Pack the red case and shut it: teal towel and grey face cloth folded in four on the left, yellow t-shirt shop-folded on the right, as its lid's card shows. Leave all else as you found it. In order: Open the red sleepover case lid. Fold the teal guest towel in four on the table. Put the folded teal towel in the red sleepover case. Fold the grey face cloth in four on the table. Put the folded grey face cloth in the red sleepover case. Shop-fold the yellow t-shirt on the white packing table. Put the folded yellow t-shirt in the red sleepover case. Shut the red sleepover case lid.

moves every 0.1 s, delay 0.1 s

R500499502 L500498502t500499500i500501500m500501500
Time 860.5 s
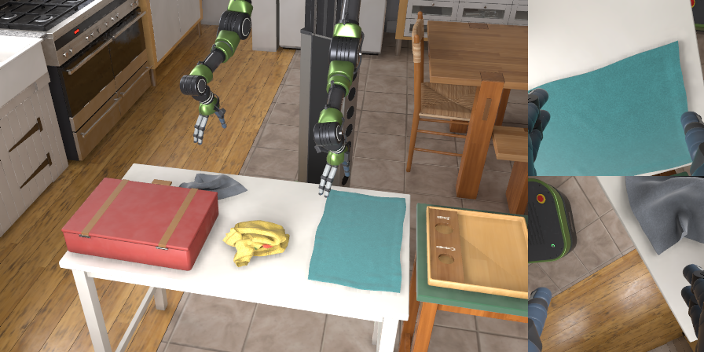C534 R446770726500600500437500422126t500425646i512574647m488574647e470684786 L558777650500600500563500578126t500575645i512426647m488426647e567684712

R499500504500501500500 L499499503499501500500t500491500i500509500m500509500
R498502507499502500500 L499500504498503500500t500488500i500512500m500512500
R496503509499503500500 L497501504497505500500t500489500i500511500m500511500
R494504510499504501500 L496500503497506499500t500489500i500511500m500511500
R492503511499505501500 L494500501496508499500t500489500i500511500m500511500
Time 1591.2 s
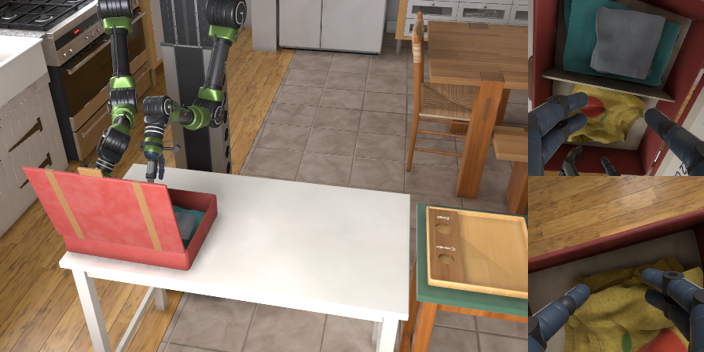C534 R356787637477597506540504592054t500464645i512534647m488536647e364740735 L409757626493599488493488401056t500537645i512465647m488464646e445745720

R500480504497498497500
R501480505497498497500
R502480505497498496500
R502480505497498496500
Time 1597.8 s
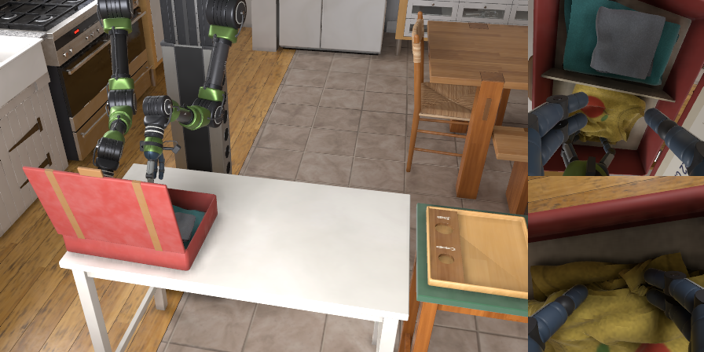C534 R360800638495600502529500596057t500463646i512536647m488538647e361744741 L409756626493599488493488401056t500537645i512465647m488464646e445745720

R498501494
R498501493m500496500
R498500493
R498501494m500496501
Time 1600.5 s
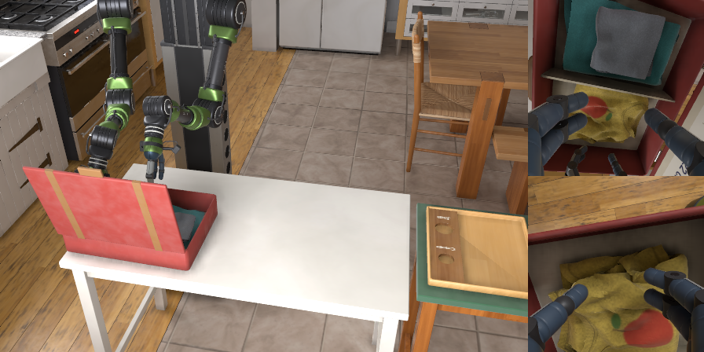C534 R358785633495600499529503596055t500463646i512536647m488535647e360741737 L409757626493599488493488401056t500537645i512465647m488464646e445745720

R498474503498501501500
R498475503498501500500
R498475503498501500500
R498474504498501500500
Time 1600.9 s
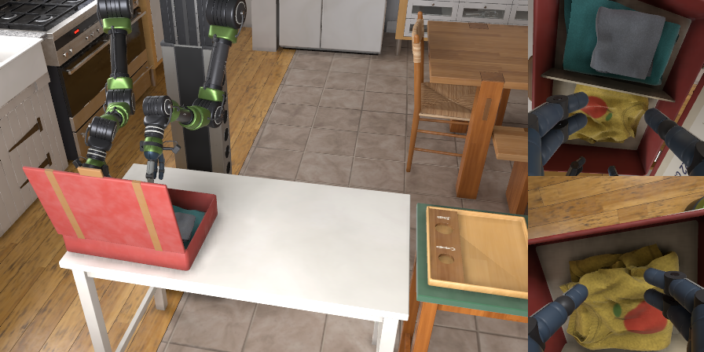C534 R358778634494600497530505595055t500463646i512536647m488535647e360741737 L409757626493599488493488401056t500537645i512465647m488464646e445745720

R498474504498502500500
R498474504497502500500
R499475504
R499477504498501500500
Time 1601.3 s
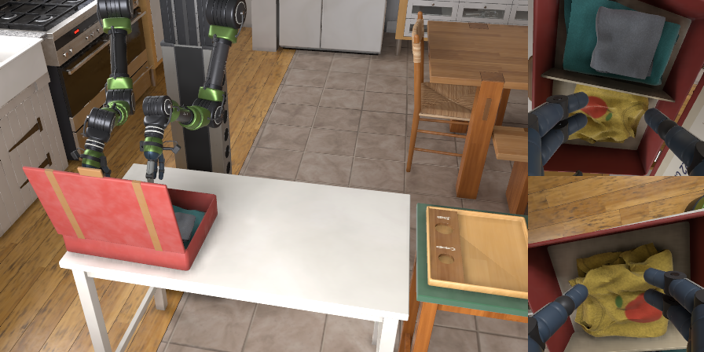C534 R357770635494600494532508595055t500463646i512536647m488535647e360741737 L409757626493599488493488401056t500537645i512465647m488464646e445745720

R499480504498501499500
R499484503
R499488503
hold
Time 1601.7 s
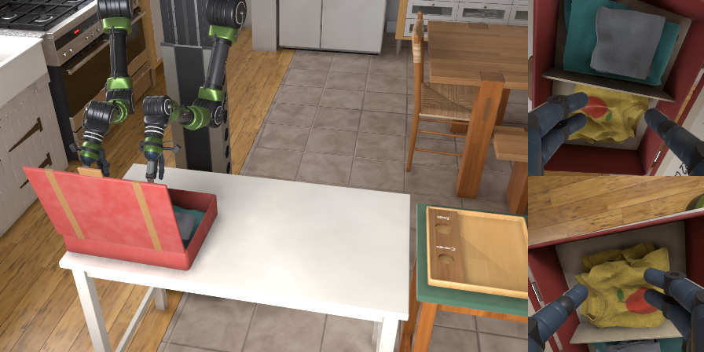C534 R357764636495600492533509594055t500463646i512536647m488535647e360741737 L409757626493599488493488401056t500537645i512465647m488464646e445745720

hold
hold
R500498501
hold
hold
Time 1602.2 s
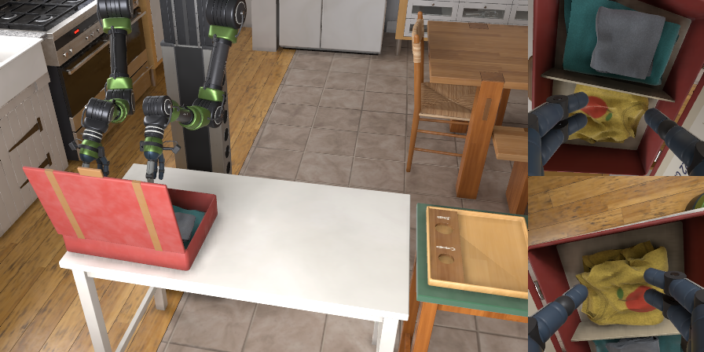C534 R357763636495600492533509594055t500463646i512536647m488535647e360741737 L409757626493599488493488401056t500537645i512465647m488464646e445745720

hold
R500500503501501501500t500504500i500496500m500496500
R500502506503501501500t500505500i500495500m500495500
R500504509505502501500t500505500i500495500m500495500
R500506513508502501500i500498500
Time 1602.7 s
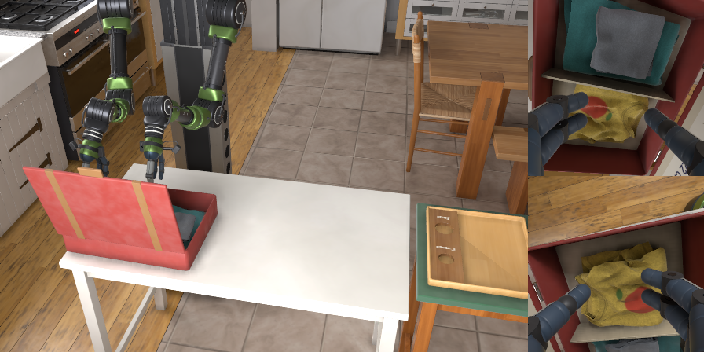C534 R357764636494600494533508594048t500467646i512532647m488532647e360741737 L409757626493599488493488401056t500537645i512465647m488464646e445745720

R499508516510503501500t500513497i500491498m500490498
R499511519513503501500t500505499i500496499m500496499
R499513520514503501500t500499500i500500501m500501500
R499514520514503501500i500503501
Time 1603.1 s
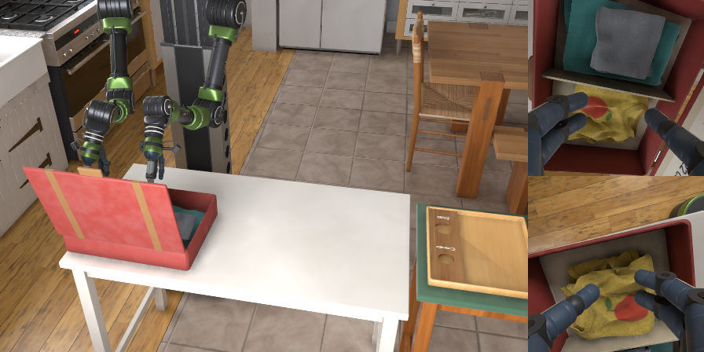C534 R356766641493600504536498593034t500475644i512526646m488526646e361741736 L409757626493599488493488401056t500537645i512465647m488464646e445745720

R499515519513503502500
R499516518513503502500
R500518517513503502500
R499519516512503501500
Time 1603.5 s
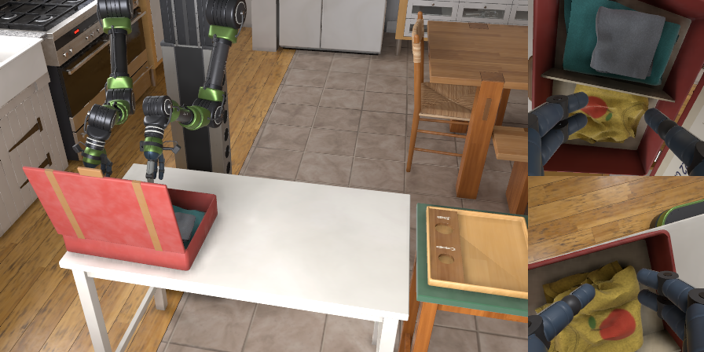C534 R356771647492598519539486591042t500470645i512529647m488529646e361740735 L409757626493599488493488401056t500537645i512465647m488464646e445745720

R499521514511503501500
R498522512510502501500
R498523510509502501500
R499524508508502501500
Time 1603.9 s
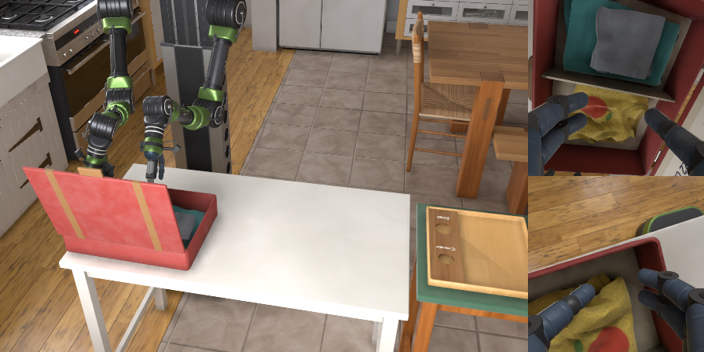C534 R356778651491595530542476588042t500470645i512529647m488529646e361739734 L409757626493599488493488401056t500537645i512465647m488464646e445745720

R499524507507501501500
R499524505506501501500
R499522504505501501500
R499520503504501501500
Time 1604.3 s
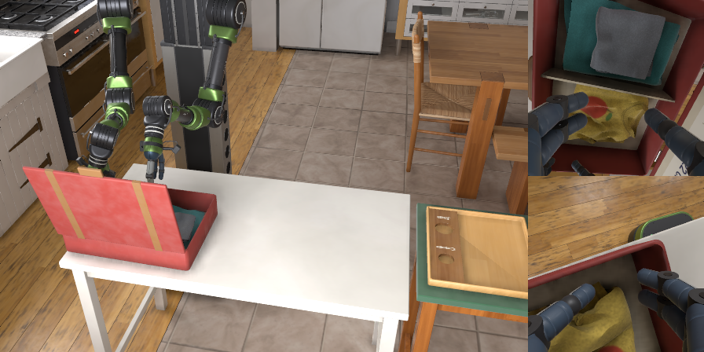C534 R355786653491592538543469585042t500470645i512529647m488529646e361738733 L409757626493599488493488401056t500537645i512465647m488464646e445745720

R499516502
R500512502502500500500
hold
R500503502
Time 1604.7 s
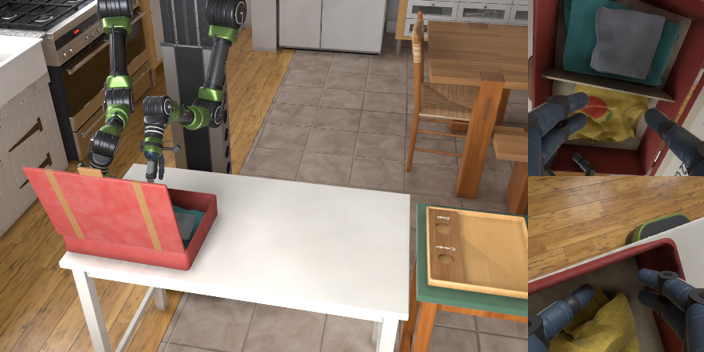C534 R355790654490591541544467583042t500470645i512529647m488529646e361737732 L409757626493599488493488401056t500537645i512465647m488464646e445745720

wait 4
R500500501
R500501501
R500502501
R500503501
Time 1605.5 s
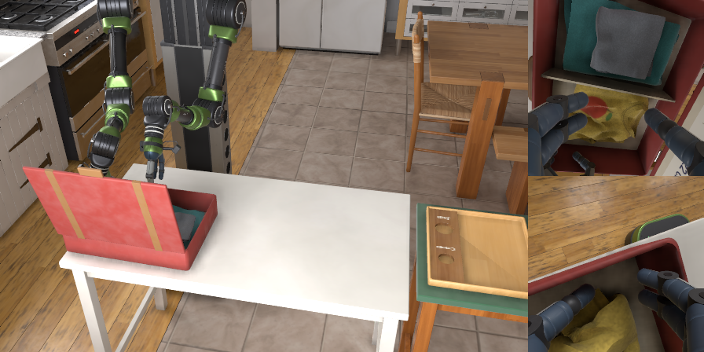C534 R355791654491591541544467583042t500470645i512529647m488529646e361737732 L409757626493599488493488401056t500537645i512465647m488464646e445745720

R500505501
R500506501
R500507501
R500507501
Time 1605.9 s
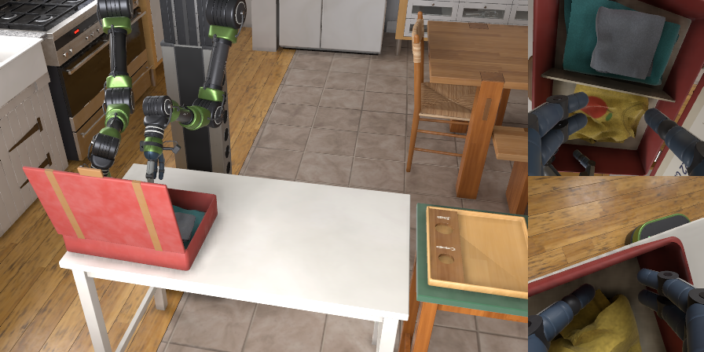C534 R355793654491591541544467583042t500470645i512529647m488529646e361737732 L409757626493599488493488401056t500537645i512465647m488464646e445745720

R500507501
R500507501
R500507501499500500500
R500507501
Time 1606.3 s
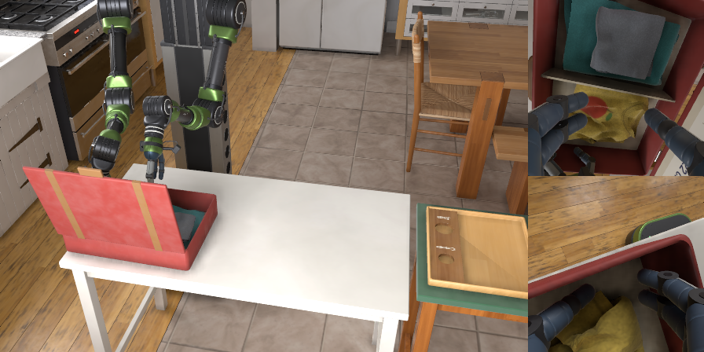C534 R355795654491591541544466583042t500470645i512529647m488529646e361737732 L409757626493599488493488401056t500537645i512465647m488464646e445745720

R500507501
R500507501
R500507501
R500507501
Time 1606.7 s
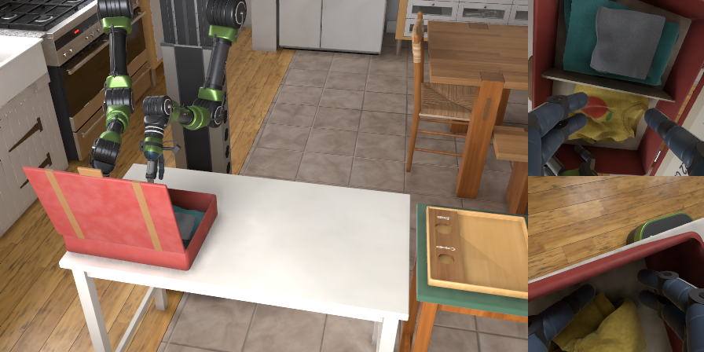C534 R355797654491591541544467584042t500470645i512529647m488529646e361738732 L409757626493599488493488401056t500537645i512465647m488464646e445745720

R500506501
R500504501
R500503501
hold
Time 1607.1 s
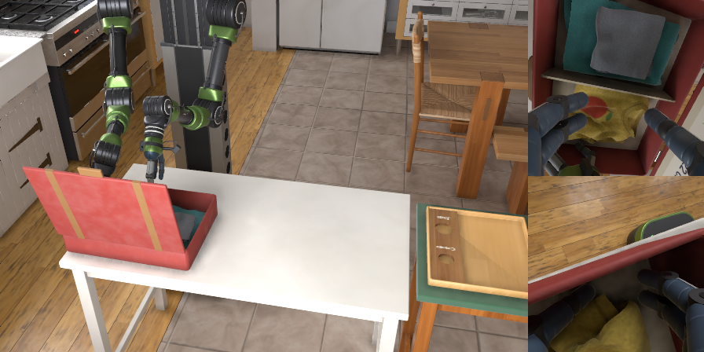C534 R355799654491591541544467584042t500470645i512529647m488529646e361737732 L409757626493599488493488401056t500537645i512465647m488464646e445745720

hold
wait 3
R501499502
R502500502
R504501502
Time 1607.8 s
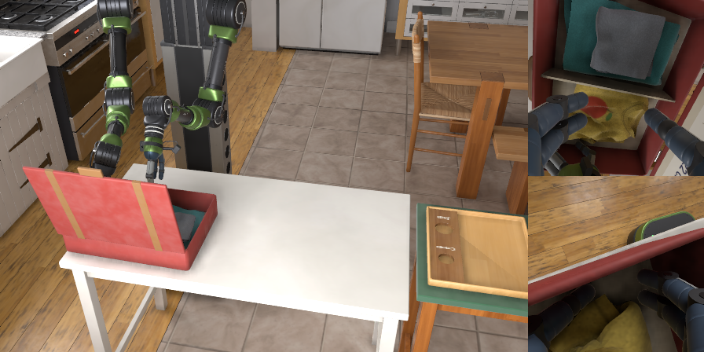C534 R355800654491591541544467584042t500470645i512529647m488529646e361738732 L409757626493599488493488401056t500537645i512465647m488464646e445745720

R505501502
R506500501
R506500501
R506500501t500499501
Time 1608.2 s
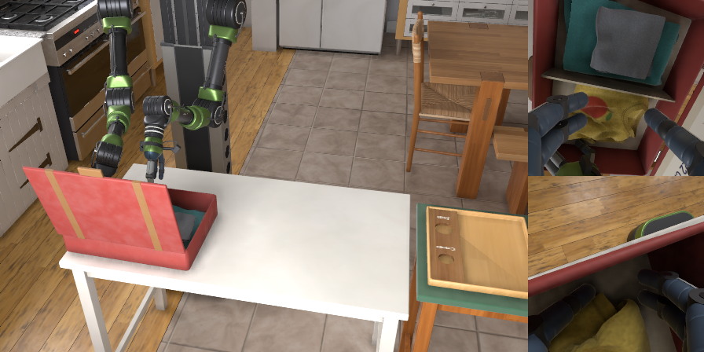C534 R357800654490591541544467584042t500470645i512529647m488529646e362737732 L409756626493599488493488401056t500537645i512465647m488464646e445745720

R506500501
R507500500
R507500500
R507500500
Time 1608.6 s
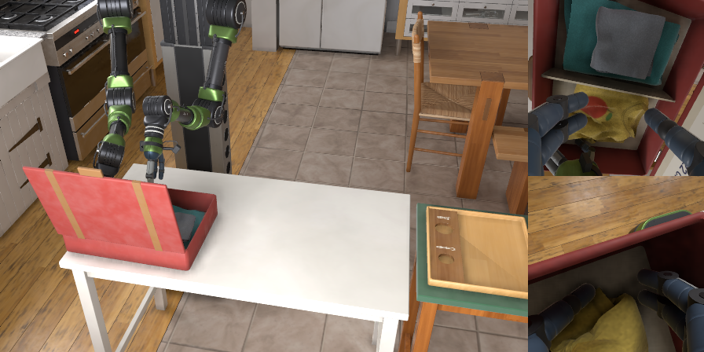C534 R358800654490591540544467584042t500470646i512529647m488529646e363737732 L409756626493599488493488401056t500537645i512465647m488464646e445745720

R506500500
R506500500
R506500500
R506500500
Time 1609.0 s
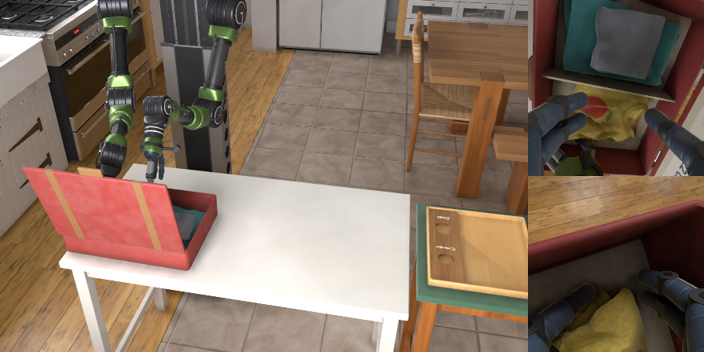C534 R360800653490591541544467584042t500470646i512529647m488529646e363737731 L409757626493599488493488401056t500537645i512465647m488464646e445745720

R505500500t500498500
hold
R503500501
hold
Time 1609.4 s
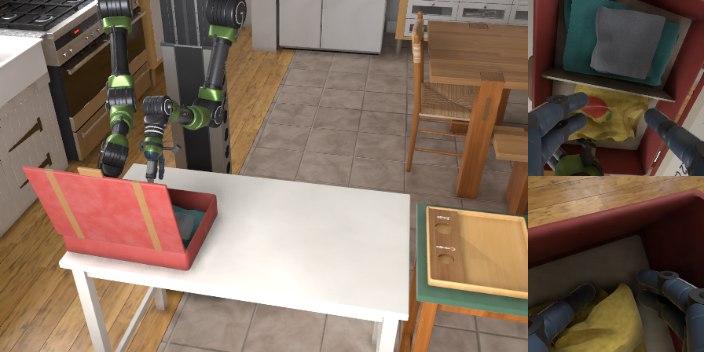C534 R362800653490591541544467584042t500470645i512529647m488529646e364736731 L409756626493599488493488401056t500537645i512465647m488464646e445745720

hold
hold
R500498501501500499500
R500495500
R499491500
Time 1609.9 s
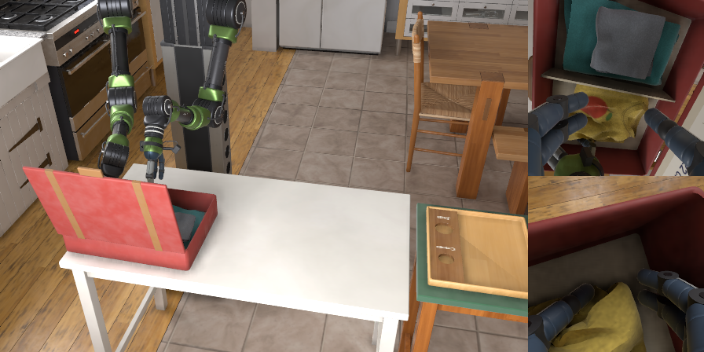C534 R362800653490591541544467584042t500470645i512529647m488529646e364736731 L409756626493599488493488401056t500537645i512465647m488464646e445745720

R499487500501499499500
R498483500500499499500t500501500
R497480500
R497478500498500499500
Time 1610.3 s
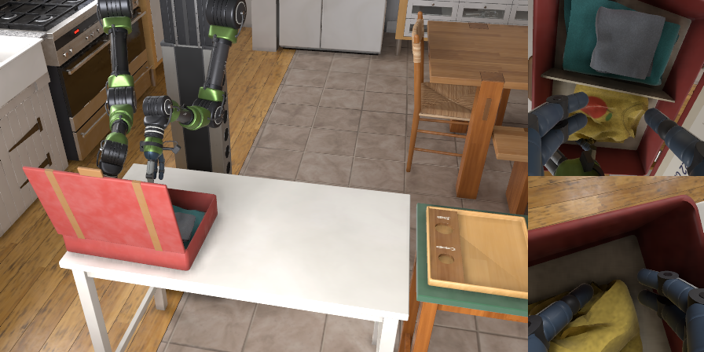C534 R362797653491590542543466583043t500469646i512529647m488529646e364736730 L409757626493599488493488401056t500537645i512465647m488464646e445745720

R497477500497500499500
R497477500496499499500
R497477499495499499500
R497477499495499499500
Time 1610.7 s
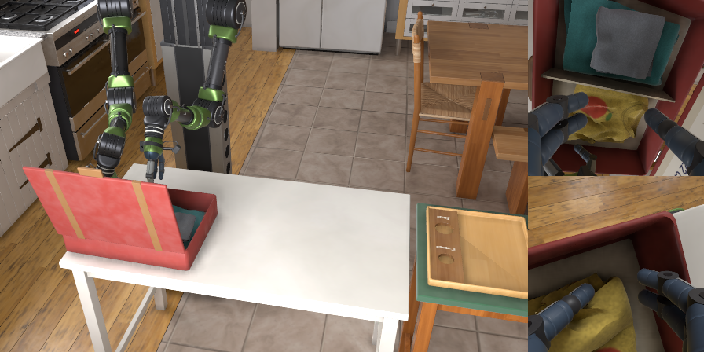C534 R361791652492592539543468585042t500470646i512529647m488529646e363737732 L409757626493599488493488401056t500537645i512465647m488464646e445745720

R497477498494499499500
R497477498494499499500
R497477497494499499500
R498477497493499499500
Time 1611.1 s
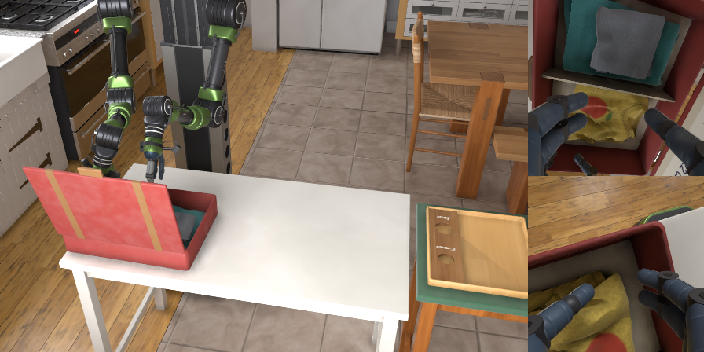C534 R360784651493594533541472587042t500470646i512529647m488529646e363739734 L409757626493599488493488401056t500537645i512465647m488464646e445745720

R498477496492499499500
R498478495491498499500
R498478495491498499500
R498478494490498499500
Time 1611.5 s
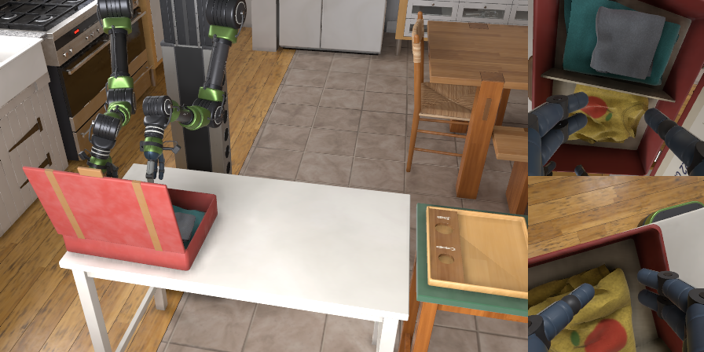C534 R359777650493596526540479589042t500470646i512529647m488529646e362740735 L409757626493599488493488401056t500537645i512465647m488464646e445745720

R497478494490498499500
R497478493489498499500
R497479493489498499500
R497479492488498499500
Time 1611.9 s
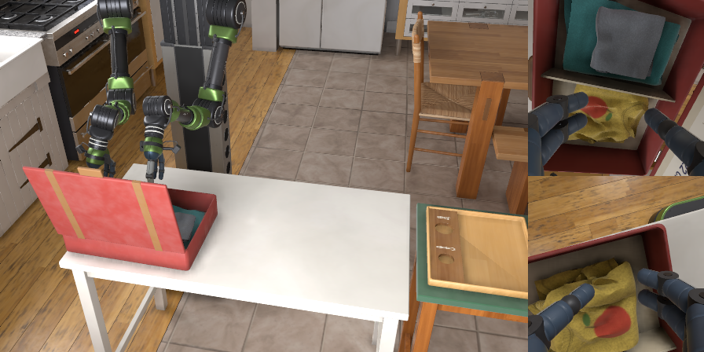C534 R359770647494599514537489592042t500470646i512529647m488529646e361741737 L409757626493599488493488401056t500537645i512465647m488464646e445745720

R497480492488498499500
R497482493489498499500
R497484494490498499500
R498488495492499500500
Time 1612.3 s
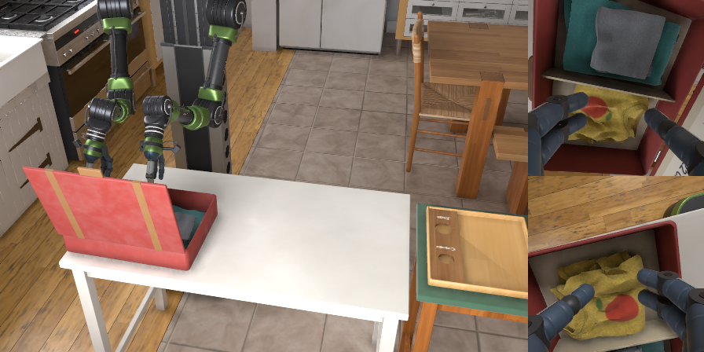C534 R358765644495600503536499593042t500470646i512529647m488529646e361742739 L409757626493599488493488401056t500537645i512465647m488464646e445745720

R499491496494499500500
R500494498496499500500
hold
hold
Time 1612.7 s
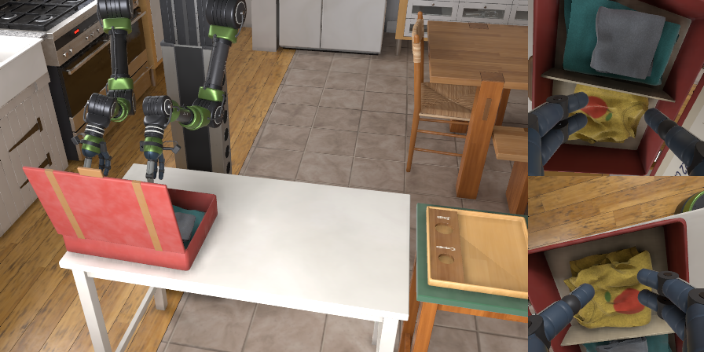C534 R357762642495600496535506594042t500470646i512529647m488529646e360743740 L409757626493599488493488401056t500537645i512465647m488464646e445745720

hold
R500498501
R500495501e500495499 L500495501e500495499
R500488501e500488499 L500488501e500489499
R500479501e500480499 L500479501e500480499
